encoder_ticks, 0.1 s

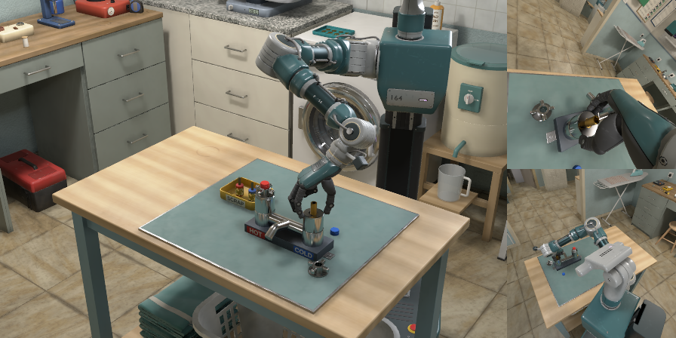R joints 109 30 -122 93 77 -90 129, 592 -177 124, 0 0 -100, 38 -93 -1, 50, tips 15 14 124, 24 79 125, 6 79 125, -10 42 56, -22 42 51. Torso joints 674. Base. Camera 2014 59 1001, -85 -23 -47, -26 97 -1
3293,2386,662,3107,2921,1019,3517,50,15,14,124,24,79,125,6,79,125,-10,42,56,-22,42,51,674,0,0,2048

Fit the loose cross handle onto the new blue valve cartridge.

3322,2387,674,3102,2942,998,3493,48,15,16,124,24,78,125,6,78,125,-10,42,58,-22,41,53,674,0,0,2048
